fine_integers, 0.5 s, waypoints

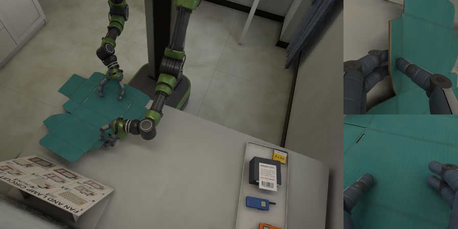R 505 20 801, 81 25 -53, 35 -93 9, 79, tips 0 -49 146, 12 48 147, -12 47 147. L 743 162 857, 58 -55 -61, -22 -82 53, 0, tips 0 0 141, 12 -15 145, -12 -13 145. Base. Camera 995 627 1904, -44 -21 -87, -50 87 4
50520,1956,80080,-26165,-5459,-14662,7941,0,-4912,14561,1151,4756,14690,-1152,4722,14666,74348,16177,85662,23766,-406,8658,0,0,9,14143,1151,-1528,14539,-1152,-1290,14482,0,0,0

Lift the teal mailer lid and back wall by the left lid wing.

50267,1889,78775,-26446,-5674,-14367,8527,0,-5317,14581,1151,4792,14690,-1152,4921,14676,64102,15878,93226,22147,-6103,13370,0,0,-1570,13191,1152,444,13758,-1152,110,13882,8,-5,-1
